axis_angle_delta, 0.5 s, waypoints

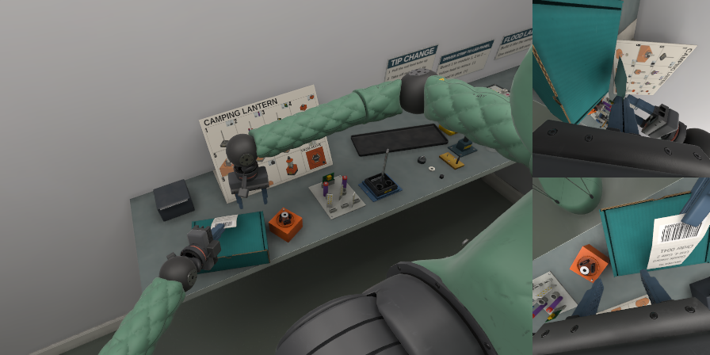R 682 170 1044, 0 0 -100, 24 97 0, 65. L 636 293 1039, 67 -65 -34, 36 -11 92, 0. Base. Camera 22 327 1805, 68 -22 -70, -40 -91 -10

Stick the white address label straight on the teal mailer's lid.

right position: 0.2 0.6 -0.3; rotation: -0.10 0.11 -0.99 0.5; gripper: 2.6
left position: -0.7 0.2 -3.2; rotation: -0.15 0.31 0.94 0.1; gripper: 0.0
base: 0.0 0.0 0.0
